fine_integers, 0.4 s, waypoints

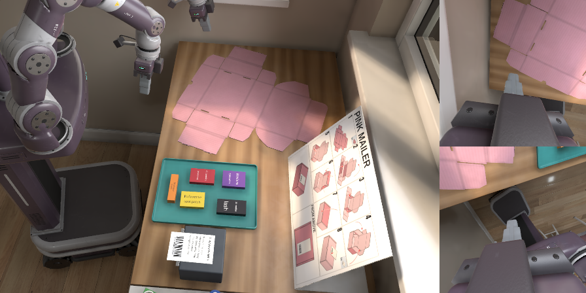R 332 -42 910, -18 -11 -98, -32 -93 17, 0. L 572 234 908, 26 9 -96, -32 -93 -18, 0. Base. Camera 362 -921 1766, 14 58 -80, 98 -19 4
33165,-4239,90976,29441,-5129,-2415,0,57187,23404,90849,-29350,5265,-3625,0,0,0,0

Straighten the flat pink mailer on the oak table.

32940,-4383,91061,29427,-5106,-2375,12,56966,23262,91042,-29389,5204,-3618,0,3355,2349,-721
